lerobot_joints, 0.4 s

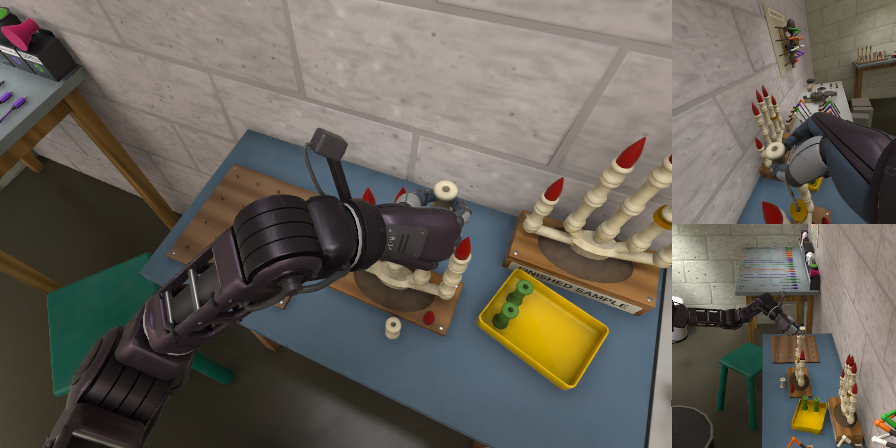R joints 71 3 49 93 -60 -67 61, 512 -559 294, 71 -41 -57, -50 -87 0, 5, tips 13 28 104, 13 52 105, 6 38 53, -8 35 48, -18 34 43. Torso joints 571. Base. Camera 270 -460 672, 51 4 -86, -6 -100 -8
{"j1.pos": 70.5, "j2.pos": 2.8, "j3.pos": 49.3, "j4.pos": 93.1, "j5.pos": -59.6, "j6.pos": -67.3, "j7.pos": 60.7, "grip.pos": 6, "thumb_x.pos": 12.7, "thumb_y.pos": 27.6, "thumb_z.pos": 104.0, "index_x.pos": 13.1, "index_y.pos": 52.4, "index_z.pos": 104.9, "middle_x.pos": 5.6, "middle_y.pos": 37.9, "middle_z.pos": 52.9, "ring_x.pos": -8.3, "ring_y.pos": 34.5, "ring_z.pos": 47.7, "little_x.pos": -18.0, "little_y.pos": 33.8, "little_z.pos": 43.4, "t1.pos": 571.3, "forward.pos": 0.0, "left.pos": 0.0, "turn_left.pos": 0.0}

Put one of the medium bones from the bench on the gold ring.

{"j1.pos": 68.9, "j2.pos": 2.2, "j3.pos": 50.4, "j4.pos": 93.7, "j5.pos": -58.0, "j6.pos": -66.5, "j7.pos": 60.6, "grip.pos": 0, "thumb_x.pos": 14.2, "thumb_y.pos": 37.8, "thumb_z.pos": 100.6, "index_x.pos": 15.0, "index_y.pos": 42.4, "index_z.pos": 101.4, "middle_x.pos": 5.5, "middle_y.pos": 38.0, "middle_z.pos": 52.8, "ring_x.pos": -8.4, "ring_y.pos": 34.7, "ring_z.pos": 47.6, "little_x.pos": -17.6, "little_y.pos": 33.8, "little_z.pos": 43.2, "t1.pos": 571.3, "forward.pos": 0.0, "left.pos": -0.1, "turn_left.pos": 0.0}
